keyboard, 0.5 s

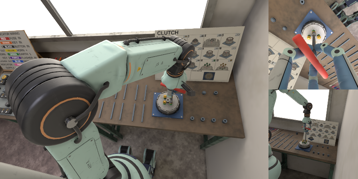R 66 594 302, 0 100 0, -100 0 -5, 5, tips 0 -9 146, 11 6 146, -9 5 146. Base. Camera 810, -16 87 47, 98 18 0

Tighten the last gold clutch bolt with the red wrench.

> a1 f3 s2 e42 x5 index -1 0 -2
